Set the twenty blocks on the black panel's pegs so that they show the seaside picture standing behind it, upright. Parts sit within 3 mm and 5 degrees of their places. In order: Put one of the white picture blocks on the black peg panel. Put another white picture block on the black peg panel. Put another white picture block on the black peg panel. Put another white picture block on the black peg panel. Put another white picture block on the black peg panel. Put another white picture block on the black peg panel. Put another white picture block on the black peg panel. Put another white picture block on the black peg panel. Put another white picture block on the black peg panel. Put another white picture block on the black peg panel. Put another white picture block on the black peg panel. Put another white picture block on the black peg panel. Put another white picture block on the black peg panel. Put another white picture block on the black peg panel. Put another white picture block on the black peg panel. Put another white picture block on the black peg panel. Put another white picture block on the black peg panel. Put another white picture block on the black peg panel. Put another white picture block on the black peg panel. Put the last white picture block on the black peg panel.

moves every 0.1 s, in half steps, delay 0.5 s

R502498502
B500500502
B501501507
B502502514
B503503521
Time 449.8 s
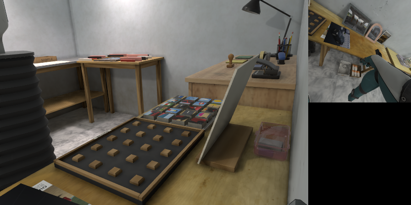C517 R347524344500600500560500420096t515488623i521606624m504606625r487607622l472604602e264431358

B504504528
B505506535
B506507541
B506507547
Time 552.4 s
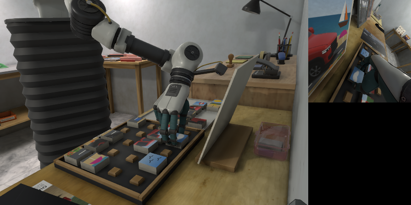C517 R510565382500600500447500416044t515517624i524576625m506576625r490543556l478542551e451485421

R515472528500482500500i500499500r500500504l500500503
R530482550500468500500r500500502l500500502
R545494578500452500500r500500502l500500502
R559496597500440500500
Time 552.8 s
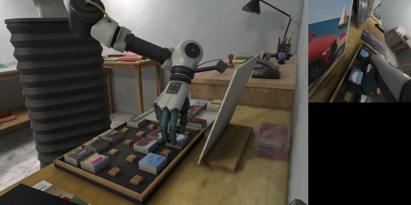C517 R511562382500600500447500415052t515513624i524580625m506580625r490541560l478540555e449484419

R564498606500434500500r500500501
R566500606500432500500r500500501
R564502606500432500500
R566502608500432498500
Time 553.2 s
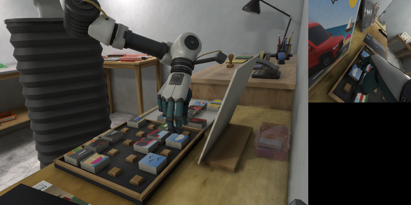C517 R517559393500600500470500405051t515514624i524579625m506579625r490540565l478539559e447485419

R564502606500432498500
R564502606500432498500
R565502604500434500500
R565504604502434500500
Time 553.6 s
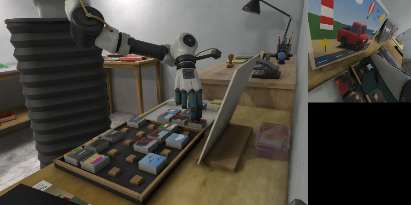C517 R529559411499600500510500401051t515514624i524579625m506579625r490540566l478539559e447493431

R557506595502438500500
R549506582500446498500
R535504560500462498500t500501500
R523504543502474498500
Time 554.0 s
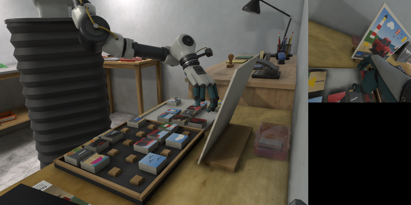C517 R542560432499600499554500416051t515514624i524579625m506579625r490540566l478539559e449497444

R512500519502486498500
hold
R498496500500500500500
hold
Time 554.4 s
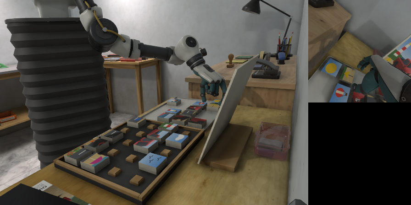C517 R553561449499600499581500441051t515514624i524579625m506579625r490540566l478539559e454498453

hold
R498508502498502498500
R500520502496502496500
R500522502
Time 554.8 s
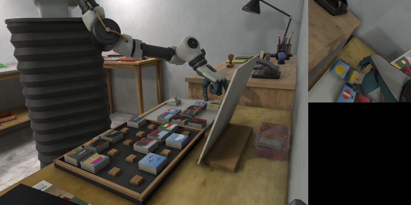C517 R555562451500600500584500446050t515514624i524579625m506579625r490540566l478539559e455497454

R502514500
R502508498
R502506500
R500504500
Rt500505500i500494500m500495500
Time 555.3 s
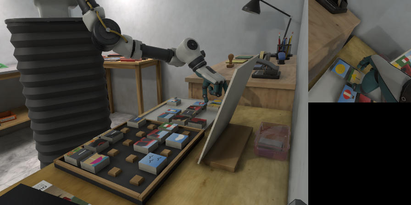C517 R555565451501600499584498445050t515514624i524579625m506579625r490540566l478539559e455498456

R496498500i500490500
R496494500t500505500i500495500m500495500
R496486500t500499500i500501500m500495500
R498474500t501507499i499496499m500497499
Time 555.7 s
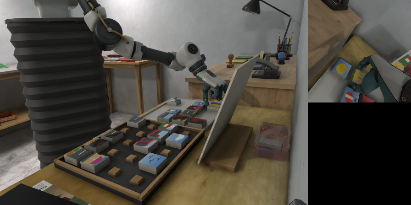C517 R555567451501600499584498445050t515514624i524579625m506579625r490540566l478539559e456497457

R496462498502502500500t502522495i499487497m500491497r500500498l501500498
R491456495504506502500t503537489i498481495m499485494r500500497
R472462483502520502500t504540486i498479494m499482493l501500497
R449470470500536502500t504540486m499481493r500500497
